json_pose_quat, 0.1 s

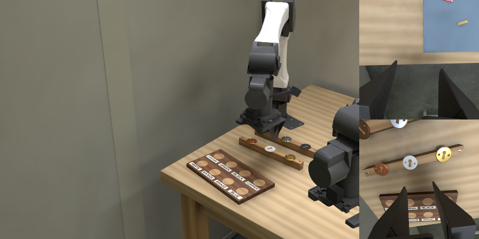R 280 -108 91, 1 -1 -100, -15 99 -1, 46. L 397 297 113, -2 -1 -100, 4 100 -1, 75. Camera 1181 820 832, -48 -74 -47, -83 56 -4
{"right": {"position": [0.280, -0.108, 0.091], "rotation": [0.006, -0.076, 0.997, -0.005], "gripper": 0.046}, "left": {"position": [0.397, 0.297, 0.113], "rotation": [0.011, -0.022, -1.000, 0.005], "gripper": 0.075}}

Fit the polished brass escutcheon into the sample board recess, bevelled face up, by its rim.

{"right": {"position": [0.260, -0.075, 0.086], "rotation": [0.015, -0.086, 0.996, -0.003], "gripper": 0.043}}
